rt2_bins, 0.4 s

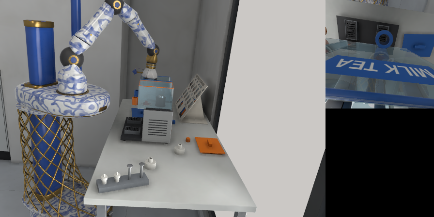R 294 361 942, -5 -5 -100, -12 99 -5, 8, tips 0 -12 145, 11 6 146, -11 6 146. Base. Camera 1026 -928 1349, -41 85 -32, 89 46 9

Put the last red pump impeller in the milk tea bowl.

0 128 128 128 128 128 128 237 129 121 132 138 132 133 116 135 134 128 128 128
